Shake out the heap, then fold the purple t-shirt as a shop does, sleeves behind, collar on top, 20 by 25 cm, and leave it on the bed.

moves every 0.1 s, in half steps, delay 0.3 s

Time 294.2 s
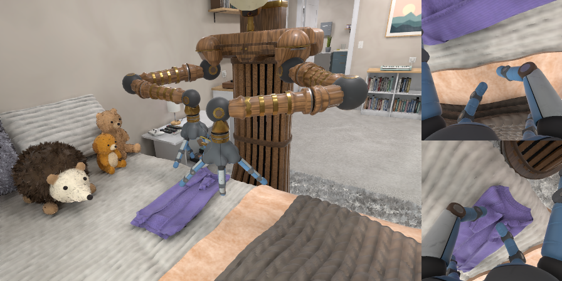C522 R474629521500600500580500440034t500473679i646500658m500527679r354500657e394548586 L503622440500600500509500600034t500527679i646500657m500473679r355500659e607547447

R499504510500504500500 L525502538500532500500e518492502
R499504510500504500500 L525502541500532500500
R498502508500506500500 L525502541502532499500
R497504509500506500500 L523504542502532499500
R498506511500506500500 L523506542500532500500
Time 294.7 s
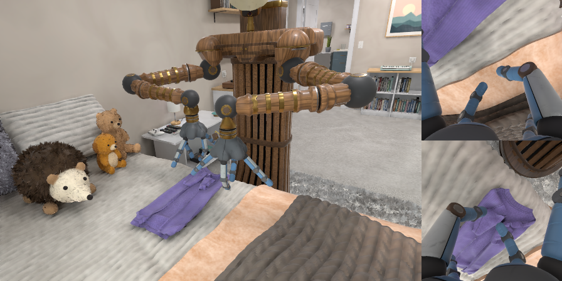C522 R473630523500600500577500436034t500473679i646500658m500527679r354500657e393549588 L510623450500600500539501592034t500527679i646500657m500473679r355500659e614546448

R499506510500506500500 L523506545500532500500
R499504510500504500500 L523506545502532499500e508490502
R499504510500504500500 L522506543501532497500e510492501
R499506510500506500500 L520504544499532498500e506498501
R499506510500506500500 L519506547500532500500e508498502
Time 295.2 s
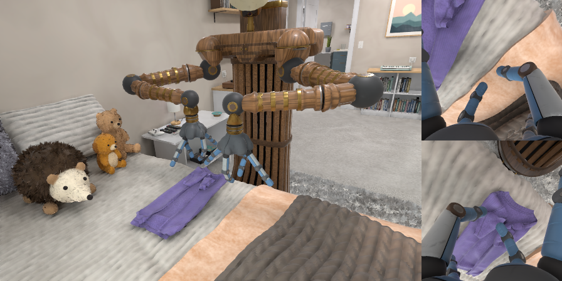C522 R473630525500600500573500432034t500473679i646500658m500527679r354500657e393550590 L516624461499600500566501575034t500527679i646500657m500473679r355500659e620547449

R498506511500506500500 L518508548502532499500e503500501
R498506511500508500500 L514508553502532499500e494500499
R499510510500508500500 L508512559502532499500e488500496
R499508510501508502500 L504512564500532500500
R499508513501508502500 L499514568500532500500
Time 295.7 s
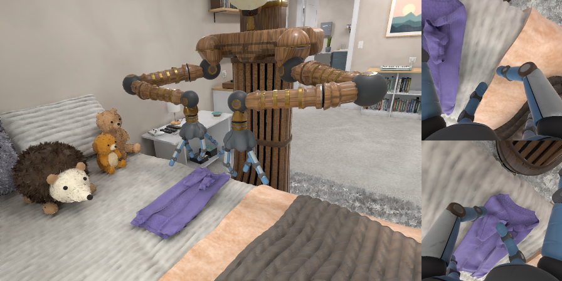C522 R472631527501600500570500428034t500473679i646500658m500527679r354500657e392550592 L521625474500600499587501550034t500527679i646500657m500473679r355500659e623546450

R501510512500508500500 L494516567502532499500
R502512511500508500500 L488520565502532499500
R502514511498508501500e499500503 L480522564500532500500
R502516511498508501500 L475526560500530500500
R504520509500508500500 L471534553500526500500
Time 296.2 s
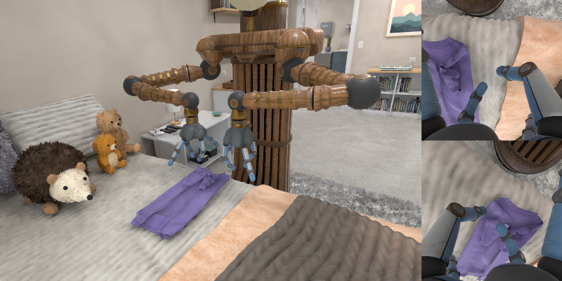C522 R472634530500600501564500423034t500473679i646500658m500527679r354500657e392552594 L522628491500600500598500520034t500527679i646500657m500473679r355500659e616548449

R506522508500510500500 L469540547500522500500e436518497
R504520507500508500500 L472536538501516502500
R503516505500506500500 L478528529501512502500
R502510503 L488516515
hold
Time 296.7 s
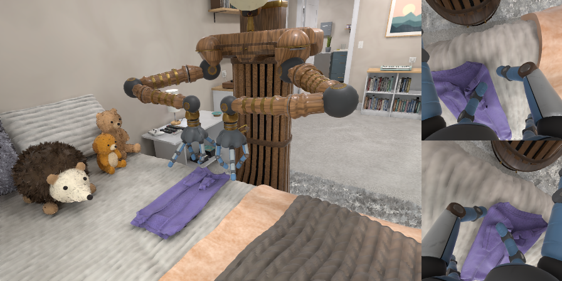C522 R473638532500600500557500418034t500473679i646500658m500527679r354500657e392555594 L515637506500600499600500493034t500527679i646500657m500473679r355500659e598553447

L501500502500500500500
hold
hold
hold
L503502501
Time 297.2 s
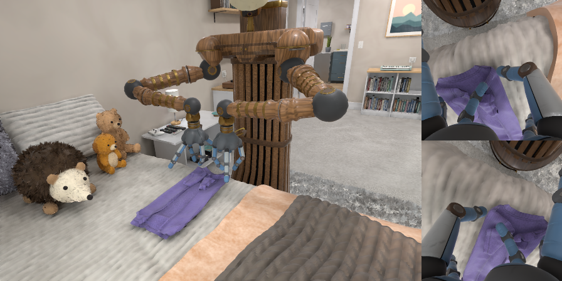C522 R473640532500600500554500416034t500473679i646500658m500527679r354500657e392557595 L511640510500600500599500488034t500527679i646500657m500473679r355500659e593556447

R503500501 L504502499
hold
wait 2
R501508502 L500508500
R502512503 L499512498
R503516505499500498500 L497516499
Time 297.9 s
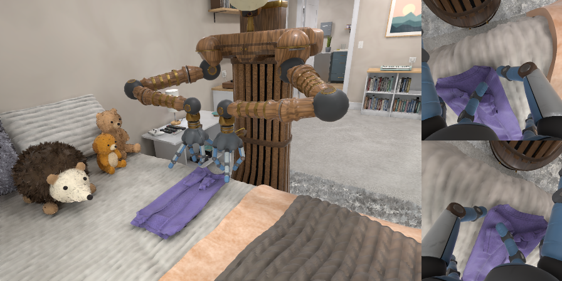C522 R473640532500600500554500416034t500473679i646500658m500527679r354500657e392557595 L512640510500600500599500488034t500527679i646500657m500473679r355500659e593556447

R503520505 L498520501
R502522503 L498522501
R501522502 L500520500
R501520502 L501520502
R501520502 L501520502
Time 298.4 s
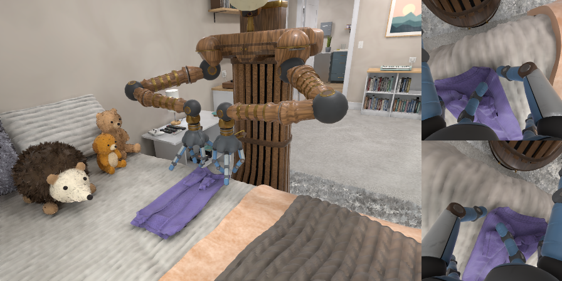C522 R474643533500600500554500416034t500473679i646500658m500527679r354500657e392559595 L511644509500600500599500488034t500527679i646500657m500473679r355500659e593558448

R501518502e501498497 L501518502
R501514502e501496497 L501514502
hold
hold
hold
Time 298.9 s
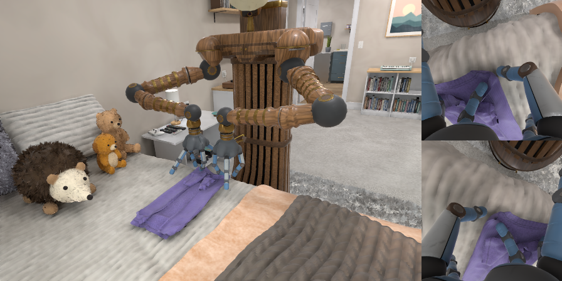C522 R474649533501600500554500416034t500473679i646500658m500527679r354500657e392562595 L511649509500600500599500488034t500527679i646500657m500473679r355500659e593561448

hold
L502502499
R501504502
L501504502
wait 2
R501504502
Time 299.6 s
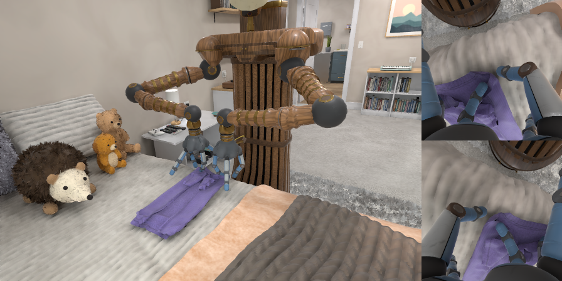C522 R474650533500600500554500416034t500473679i646500658m500527679r354500657e393562596 L511650509500600500599500488034t500527679i646500657m500473679r355500659e593562448

hold
Rm501500500 L501502502
L501504502
hold
hold
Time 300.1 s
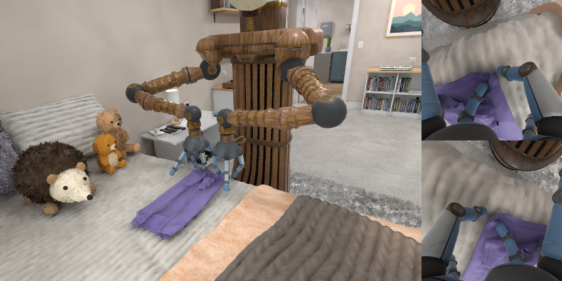C522 R474650533501600500554499416034t500473679i646500658m500526679r354500657e393562596 L511650509500600500599500488034t500527679i646500657m500473679r355500659e593562449

Rm501501500
hold
Rt500506500m500495500 Lt500495500m500505500
Rm500496500
Rt500506499m500495500 Lt500495500m500505500
Rt500506500m500495500 Lt500495500m500505500
Rt500505500m500495500 Lt500495500m500505500
Rt500505500m500495500 Lt500495500m500505500
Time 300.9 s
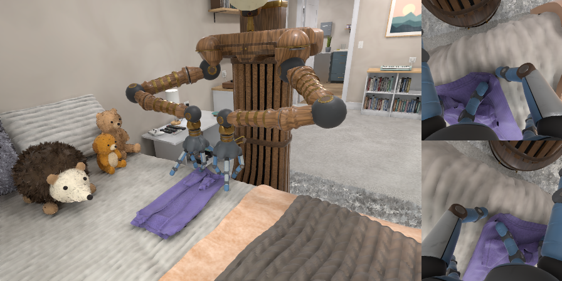C522 R474650533501600500554499416027t500477679i646500658m500524679r354500657e393562596 L511650509500600500599500488028t500523679i646500657m500476679r355500659e593562449

Rt500506500m500494500 Lt500495500m500506500
Rt500505500m500494500 Lt500495500m500506500
Rt500505500m500494500 Lt500495500m500506500
R500504500t500506499m500494499 Lt500495500m500506499
Rt500506499m500493499 L501504502t500495500m500507499
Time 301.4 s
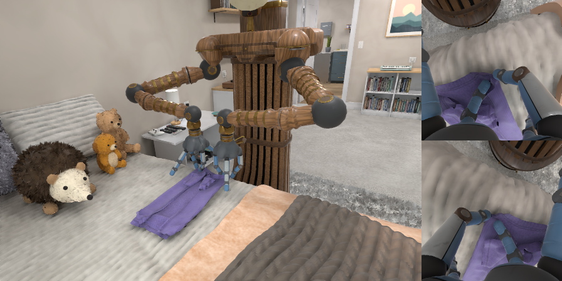C522 R474650533501600500554499416014t500485679i646500658m500518679r354500657e393562596 L511650509500600500599500488014t500516679i646500657m500482679r355500659e593562449

R501504502t500505500m499493499 Lt500495500m500507499
Rt500505500 Lt500494500m500507501
R501506502t500506501m499499499 Lt500492499m500508500
Rt500507498i499500500m499492496r501500501 L500504500t500492499m500506497
R499506503t500511493i496500503m500484492r505500504 Lt500488494i497500502m500515494r501500500
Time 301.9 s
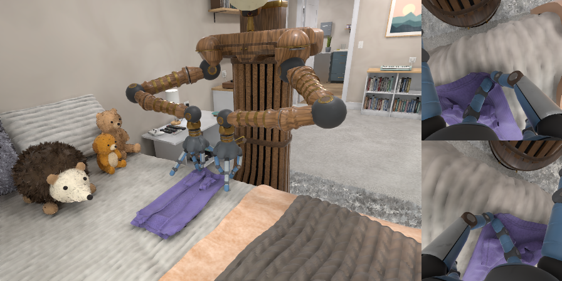C522 R474650533501600500554499416000t500492679i646500658m501512680r354500657e393563596 L511651509500600500599500488002t500510680i646500657m500489680r355500659e593563449

R499504503t500514489i492500506m500478487r507500506 L503504501t500483489i493500506m500522489r505500504
Rt500515489i492500506m500478487r508500506 Lt500481487i492500506m500527486r508500507
Ri492500506m500478487r508500506 Lt500480488i492500506r508500506
R501504502i492500506r508500506 Li492500506r506500504
Ri492500505r508500505 Li492500505r505500504
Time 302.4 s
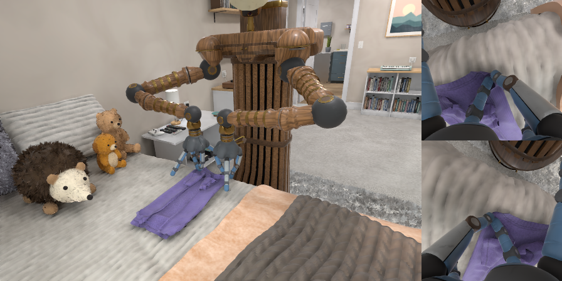C522 R474650533501600499554499416000t500494680i642500660m500510680r358500661e393563596 L511650509500600500599500488000t500511683i643500660m500492683r359500662e593562449

Rt500513492i492500505r508500505 Li492500505r507500504
R501506502i492500505r508500505 Li492500505r507500505
Ri492500504r508500505 Li492500505r505500503
R501504502i492500504r509500505 L501506502i492500504r505500502
Ri493500504r508500504 Li492500504r499500499
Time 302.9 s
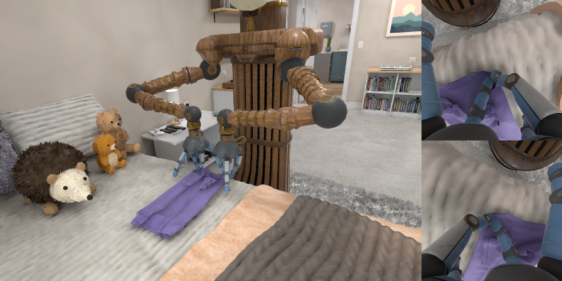C522 R474650533501600500554499416000t500495679i630500669m500508679r370500669e393563596 L511650509500600500599500488000t500511682i631500668m500493683r369500670e593562449

Rr506500503 Li493500504
Ri496500503r505500502 L503504501
Ri496500502 Li496500502
hold
R501504502 Li498500501
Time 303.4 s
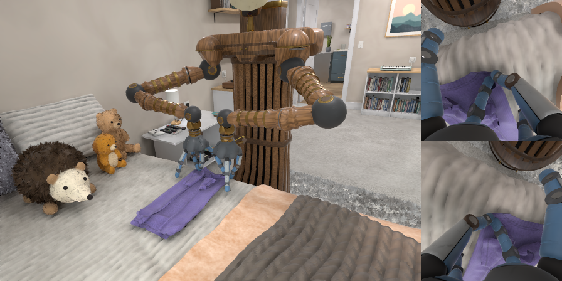C522 R474650533501600500554499416000t500494679i620500675m500508679r381500676e393563596 L511651509500600500599500488000t500511682i620500675m500493683r378500675e593563449

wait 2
R501498502 L500498500
R500492500 L500490500
R502484499500502500500 L500484500
R502478499 L498478501
R502478499501502502500 L498476501
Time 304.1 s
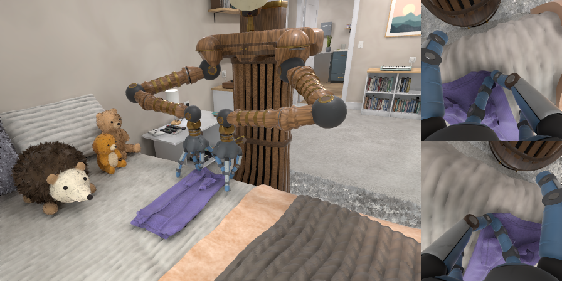C522 R474650533501600500554499416000t500495679i616500677m500508680r385500677e393563596 L511650509500600500599500488000t500511682i616500677m500493683r376500674e593562449

R502480499 L498478501
R501482497500502500500 L499482498
R499486498 L498486501
R500494500500502500500t500506496i502500499m500489494r498500499 L499492503502498499500
R501500502i507500497r493500497
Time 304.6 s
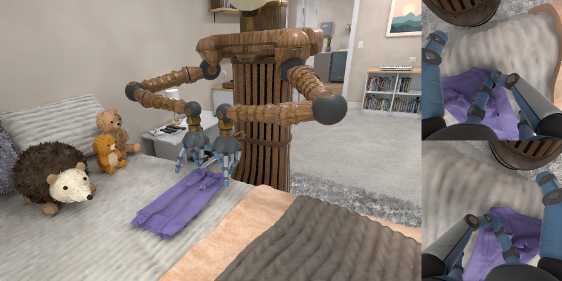C522 R474644532500600500553500415000t500495679i616500677m500508680r385500677e392560594 L510644509500600500599500488000t500511682i616500677m500493683r376500674e593559448

Ri509500496r491500496 L502502499
Ri502500499m499488493r498500499
Rt500503498i498500501m499495497r502500501
Rt500502498i504500497m500496497r496500498
Ri510500494m500496497r490500494
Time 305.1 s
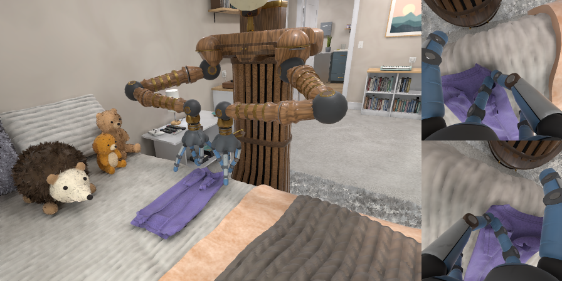C522 R474642532500600500552500415000t500493679i622500674m501508680r378500674e392559595 L510642509500600501599500489000t500511682i616500677m500493683r376500674e593558448

Rt500503498i512500493m500495497r489500493
L501502502
R501502502500498500500t500496500i507500496m500502499r493500495
R501502502499496498500t500485500i510500493m500515500r489500493
R501502502498498497500t500478500i513500490m500525501r486500490
R501502502498498497500t500479500m500522501
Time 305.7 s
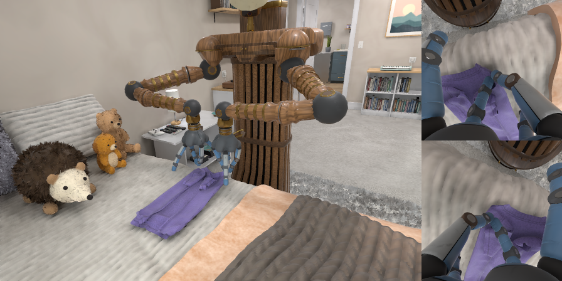C522 R474642532500600500552500415000t500492679i631500669m500508679r370500669e392559595 L510642509500600501599500489000t500511682i616500677m500493683r376500674e593558448

R501502502498496497500t500488500
R500502500498496497500m500505500
R500502500498496497500m500501500r499500499
R501504502
R501504502498498497500t500501500m500499500
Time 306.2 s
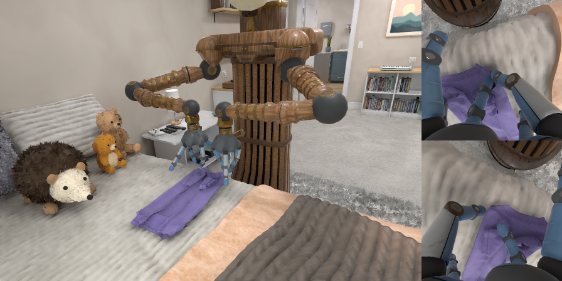C522 R474643532503600499555498416042t500469679i645500658m500531679r355500659e392560597 L510642509500600501599500489000t500511682i616500677m500493683r376500674e593558448

R501504502496496498500
R501506502
R501510502500500500500
R501512502
R503516501
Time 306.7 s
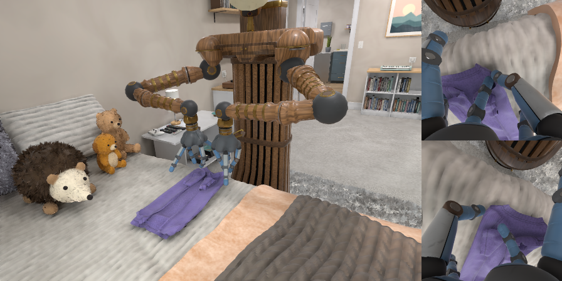C522 R474643532506600497557494418043t500469679i646500658m500531679r354500658e391560600 L510642509500600501599500489000t500511682i616500677m500493683r376500674e593558448

R503518501
R501518502e498500501
R501516502
R501514502
R501512502
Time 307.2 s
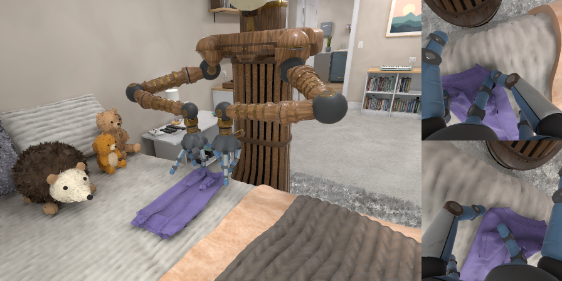C522 R474647531506600497557494418042t500469679i646500658m500531679r354500658e391563600 L510642509500600501599500489000t500511682i616500677m500493683r376500674e593558448

R500508500
hold
R501502502
hold
hold
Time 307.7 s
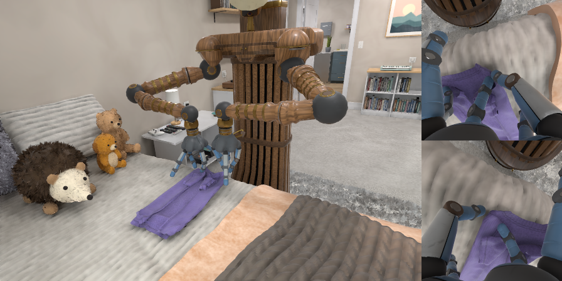C522 R474650532506600497557494418042t500469679i646500658m500531679r354500658e392564600 L510642509500600501599500489000t500511682i616500677m500493683r376500674e593558448

hold
R501504502
hold
R501506502
Rm499500500
R501504502
R501506502
hold
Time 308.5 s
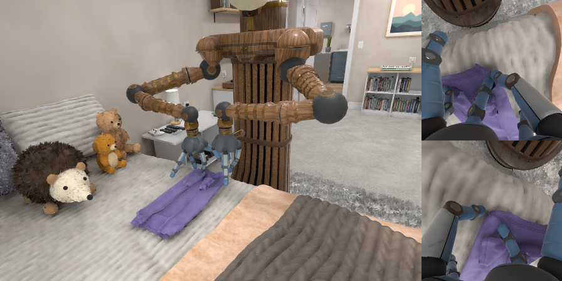C522 R474650531506600497557494418042t500469679i646500658m500531679r354500658e392564600 L510642509500600501599500489000t500511682i616500677m500493683r376500674e593558448

R501506502
hold
hold
R499508503
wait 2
Rt500503500m499499501
Rt500505500m500497501
Rt500505500
Rt500505500m500502501
Rt500505500
Rt500505500
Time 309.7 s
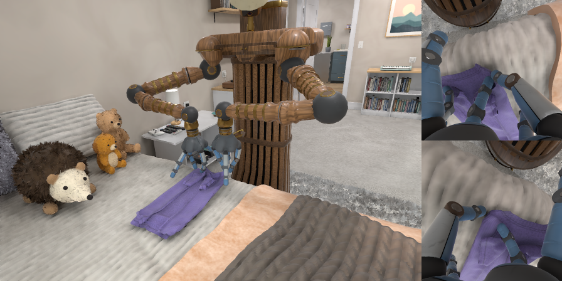C522 R474651531506600496557493418038t500471679i646500658m500529678r354500658e392565600 L510642509500600501599500489000t500511682i616500677m500493683r376500674e593558448

R501506504t500505500
Rt500505500
Rt500505500
Rt500505500
Rt500505500
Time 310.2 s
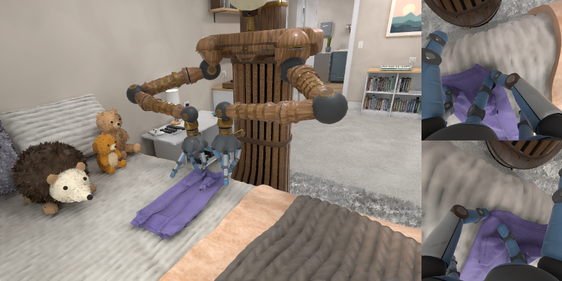C522 R474651531506600496557493418031t500479679i646500658m501530678r354500658e392565601 L510642509500600501599500489000t500511682i616500677m500493683r376500674e593558448

R499508503t500506500
Rt500506500
Rt500506500
R501506504t500506500
Rt500506500
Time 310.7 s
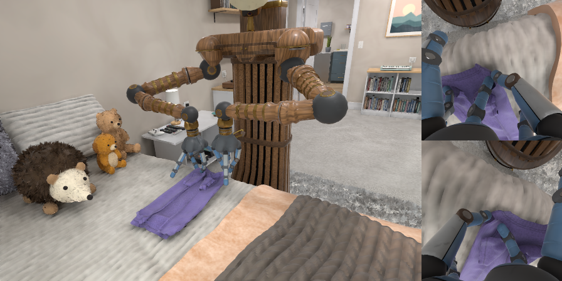C522 R474651531506600496557493418024t500487679i646500658m501530678r354500658e392565600 L510642509500600501599500489000t500511682i616500677m500493683r376500674e593558448

Rt500507500
Rt500506497i499500501m499494498r502500501
Rt500509494i495500505m499486495r507500506
Rt500510491i493500506m500481492r508500506
R501506502t500507494i492500507m500485493r508500506
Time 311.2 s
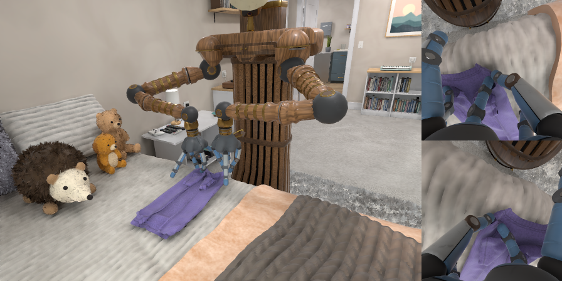C522 R474651531506600496557493418015t500496680i646500658m501530678r354500658e392565601 L510642509500600501599500489000t500511682i616500677m500493683r376500674e593558448

Ri490500507r508500506
Rt500507496i493500505r508500505
Ri494500504r508500505
R501506502i492500505r508500505
Rr508500505
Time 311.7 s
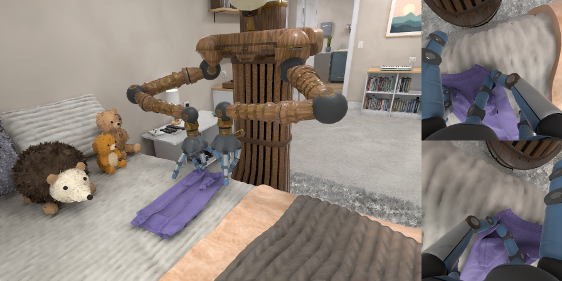C522 R474651531506600496557494418002t500501675i636500666m500523676r364500665e392565600 L510642509500600501599500489000t500511682i616500677m500493683r376500674e593558448

Ri494500504r508500504
Ri495500502r508500504
Rr507500504
Ri498500501r505500503
Ri496500502r505500503
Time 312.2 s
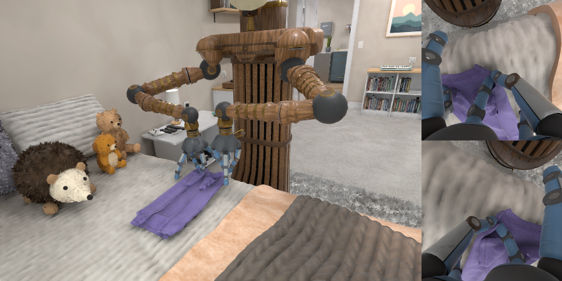C522 R474651531506600496557494418001t500502676i625500673m500523676r376500673e392565600 L510642509500600501599500489000t500511682i616500677m500493683r376500674e593558448

Ri495500502
Ri497500501
Ri497500501
Ri498500501
hold
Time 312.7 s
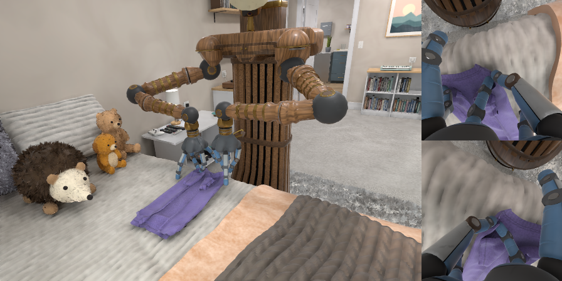C522 R474651531505600496557494418001t500502676i618500676m501523676r381500675e392565600 L510642509500600501599500489000t500511682i616500677m500493683r376500674e593558448

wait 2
R499494503502502499500 L500500500499502503500
R498480504502506499500 L501500497502506506500
R495466503501510497500 L499496496503508508500
R492458498501512497500 L497490492504508509500
R490456492501518494500 L496482486505510511500
R488458486499526491500 L492474481505510511500
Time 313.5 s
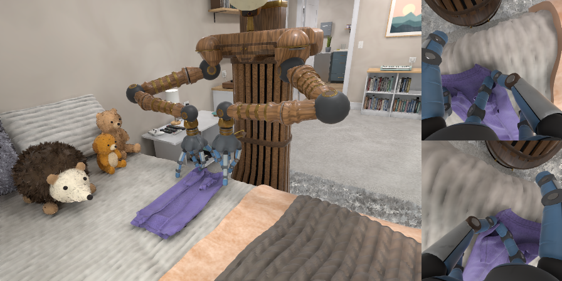C522 R473648532506600497555494417001t500502676i616500677m500523676r384500677e391564601 L510642508498600502599503486000t500511682i616500677m500493683r376500674e595558448

R484464479498530489500 L486466476505510511500e535476498
R482468476497530488500 L485460474505508511500
R483468478498530487500e496496522 L485462474506504508500
R486470478499530488500 L485466474506498508500
R487472477501532490500 L486470476506492508500
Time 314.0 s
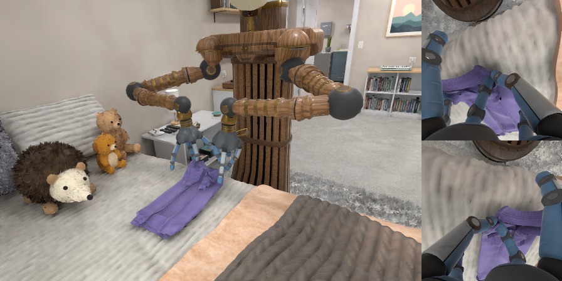C522 R470636527512599494534490407001t500502676i615500677m501523676r384500677e390562606 L507634503488599507596513477000t500511682i615500677m500493683r376500674e604555448

R488474479503532491500 L490472478506490506500
R488474482503530491500 L490474478506490506500
R487474480501530490500 L487476477506488506500
R487476477501530490500 L487476477506488506500
R489476476502530489500e500494500 L487474477506488506500e512492499
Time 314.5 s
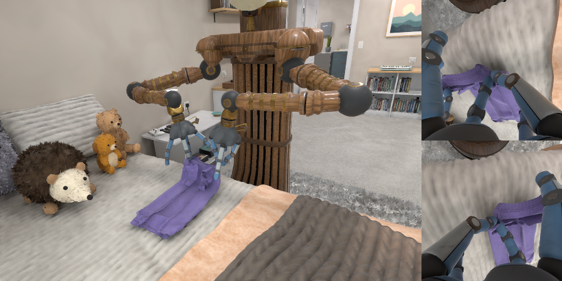C522 R466628521520597490503489401001t500502676i615500677m501523676r384500677e389562611 L502625496481597511596521482000t500511682i615500677m500492683r376500674e612553448

R489474476503530491500 L485474474508486504500e510492501
R486472476503530491500 L484474472509482503500e507492500
R486472471505530489500 L483472471509478503500e503494501
R482472469505530489500 L483472471508476502500
R483470468505530489500 L483472468510476501500
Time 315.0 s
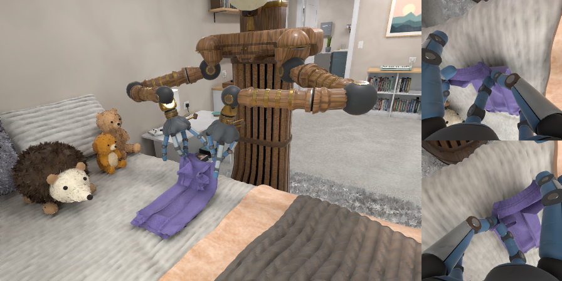C522 R462620514526595486473493404001t500502676i615500677m501523676r384500677e389562612 L498617489475596516596526497000t500511682i615500677m500492683r376500674e616552449

R483472468505530489500 L482474469510478501500
R482476469506530491500 L482476469510478501500
R483478471506530491500 L482480469510476501500
R484480469506530491500 L482482469509472499500
R484484469507528493500 L483484471509472496500e488488496
